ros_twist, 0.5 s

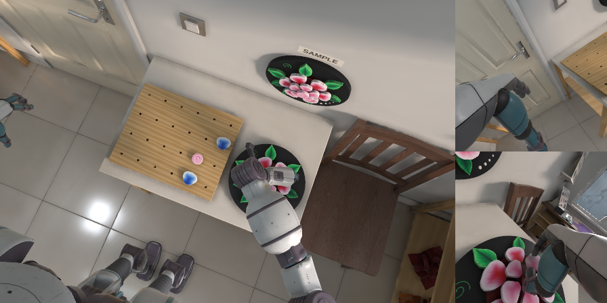R 554 -371 63, 2 -3 -100, 31 -95 3, 18, tips 24 31 134, 25 83 136, 9 55 79. L 379 521 235, 1 0 -100, -100 0 -1, 119, tips 22 14 152, 30 -130 154, 6 -130 154. Base. Camera 288 -267 1412, 21 8 -97, 36 -93 0

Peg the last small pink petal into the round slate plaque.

right_twist: {linear: {x: 0.000, y: 0.002, z: -0.017}, angular: {x: 0.00, y: 0.00, z: 0.00}}
right_gripper: {position: 0.003}
right_thumb: {thumb_x: 0.000, thumb_y: 0.000, thumb_z: 0.000}
right_index: {index_x: -0.001, index_y: -0.002, index_z: 0.000}
right_middle: {middle_x: 0.000, middle_y: 0.000, middle_z: 0.000}
left_twist: {linear: {x: 0.000, y: 0.000, z: 0.000}, angular: {x: 0.00, y: 0.00, z: 0.00}}
left_gripper: {position: 0.119}
left_thumb: {thumb_x: 0.000, thumb_y: 0.000, thumb_z: 0.000}
left_index: {index_x: 0.000, index_y: 0.000, index_z: 0.000}
left_middle: {middle_x: 0.000, middle_y: 0.000, middle_z: 0.000}
cmd_vel: {linear: {x: 0.000, y: 0.000}, angular: {z: 0.000}}
